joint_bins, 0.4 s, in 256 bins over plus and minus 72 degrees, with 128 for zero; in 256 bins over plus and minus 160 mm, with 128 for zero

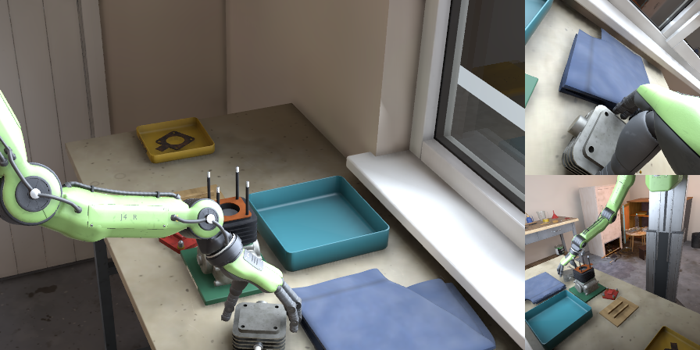R joints 6 29 64 -46 40, 459 -479 46, -8 -9 -99, 77 -64 -1, 96, tips 16 -12 123, 21 105 124, 4 106 125, -13 107 122. Torso joints 856. Base. Camera -236 -1418 1039, 51 69 -52, 81 -59 1

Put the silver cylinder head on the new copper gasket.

128 127 126 130 128 253 127 135 129 128 125 129 128 125 128 128 125 128 128 128 128 128
